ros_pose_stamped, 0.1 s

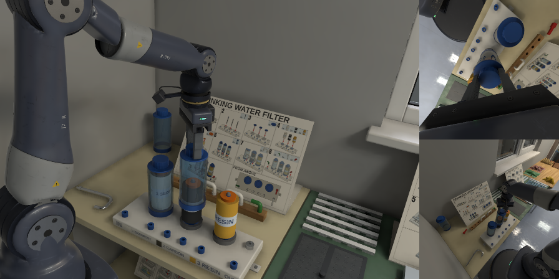R 441 -94 266, 0 -1 -100, 64 77 0, 43. Base. Camera -217 -490 686, 79 42 -45, 50 -87 6
pose: {position: {x: 0.4408, y: -0.0942, z: 0.2659}, orientation: {x: 0.342, y: 0.940, z: -0.003, w: 0.001}}
gripper: {position: 0.0428}
base: {forward: 0.0000, left: 0.0000, turn_left: 0.000}

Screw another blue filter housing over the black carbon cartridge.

pose: {position: {x: 0.4414, y: -0.0940, z: 0.2295}, orientation: {x: 0.342, y: 0.940, z: -0.003, w: 0.001}}
gripper: {position: 0.0329}
base: {forward: 0.0000, left: 0.0001, turn_left: 0.000}
